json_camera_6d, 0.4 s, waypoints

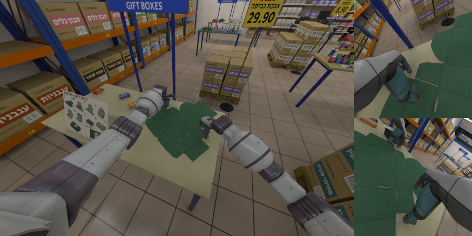R 196 91 876, -1 63 78, -18 -77 62, 68, tips 21 -2 153, 21 118 154, 9 55 92. L -93 -86 1077, -2 81 59, -11 58 -81, 25, tips 24 -26 133, 25 -90 135, 9 -54 93. Base. Head 8 45. Camera 1498, 0 -71 -71
{"right": {"position": [0.196, 0.091, 0.876], "rotation": [-0.983, 0.135, -0.127, -0.185, -0.766, 0.615], "gripper": 0.068, "thumb": [0.021, -0.002, 0.153], "index": [0.021, 0.118, 0.154], "middle": [0.009, 0.055, 0.092]}, "left": {"position": [-0.093, -0.086, 1.077], "rotation": [0.994, 0.077, -0.077, -0.108, 0.583, -0.805], "gripper": 0.025, "thumb": [0.024, -0.026, 0.133], "index": [0.025, -0.090, 0.135], "middle": [0.009, -0.054, 0.093]}, "base": [0.000, 0.000, 0.000], "head": [0.140, 0.785]}

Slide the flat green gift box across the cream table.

{"right": {"position": [0.195, 0.105, 0.889], "rotation": [-0.983, 0.135, -0.127, -0.185, -0.772, 0.609], "gripper": 0.068, "thumb": [0.021, -0.002, 0.153], "index": [0.021, 0.118, 0.154], "middle": [0.009, 0.055, 0.093]}, "left": {"position": [-0.094, -0.071, 1.092], "rotation": [0.994, 0.077, -0.077, -0.107, 0.586, -0.803], "gripper": 0.026, "thumb": [0.024, -0.026, 0.133], "index": [0.025, -0.090, 0.135], "middle": [0.009, -0.054, 0.093]}, "base": [0.000, 0.000, 0.000], "head": [0.140, 0.786]}
